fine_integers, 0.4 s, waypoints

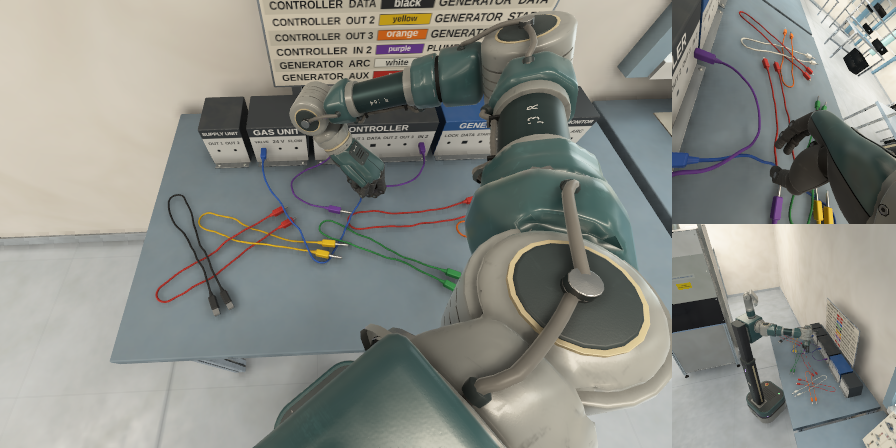R 405 -350 866, 1 0 -100, -88 -47 -1, 24, tips 15 27 124, 24 66 126, 7 66 125, -10 40 66, -21 39 60. Base. Head -37 60. Camera 106 -46 1442, 39 -30 -87, -61 -79 0
40458,-35035,86626,-26886,16189,-226,2352,1517,2748,12410,2400,6622,12556,659,6578,12507,-969,4034,6580,-2132,3904,5951,0,0,0,-6532,10518

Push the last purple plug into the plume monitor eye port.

42003,-31950,87402,-22254,22910,-552,2341,1474,2785,12410,2379,6646,12539,667,6535,12516,-973,4006,6565,-2070,3910,5889,2,3,4,-6515,10514
